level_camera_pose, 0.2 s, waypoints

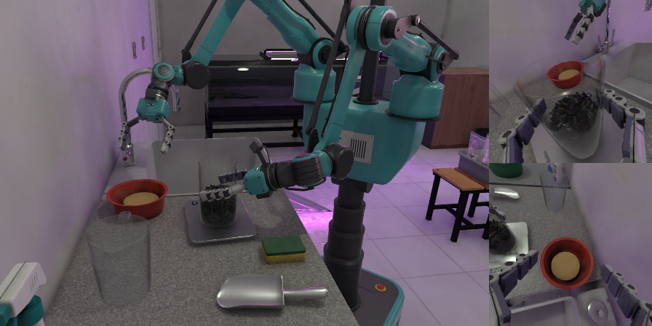R -285 373 1004, -14 71 -69, -98 0 20, 116. L -75 431 894, -88 34 34, 36 0 93, 97. Camera 540, 0 38 93, 100 -1 0
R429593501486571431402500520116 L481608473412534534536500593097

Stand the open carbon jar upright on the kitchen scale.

L481608474413534534536500593116
